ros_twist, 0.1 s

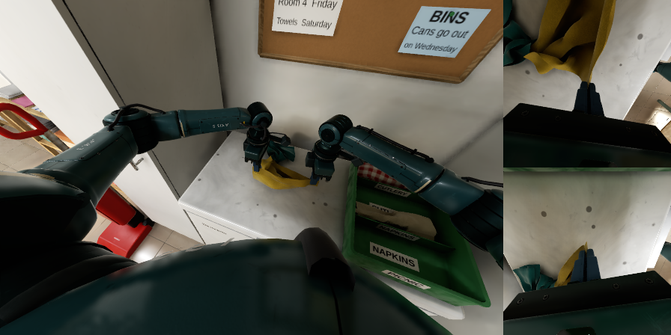R 505 -66 108, 1 -1 -100, -99 -14 -1, 2. L 504 133 104, -1 -1 -100, -100 7 1, 2. Base. Camera 104 24 580, 62 20 -75, 31 -95 0

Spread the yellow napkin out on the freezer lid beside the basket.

right_twist: {linear: {x: 0.015, y: -0.039, z: 0.086}, angular: {x: 0.00, y: 0.00, z: -0.24}}
right_gripper: {position: 0.005}
left_twist: {linear: {x: 0.046, y: -0.024, z: 0.090}, angular: {x: 0.00, y: 0.00, z: 0.00}}
left_gripper: {position: 0.005}
cmd_vel: {linear: {x: 0.000, y: 0.000}, angular: {z: 0.00}}
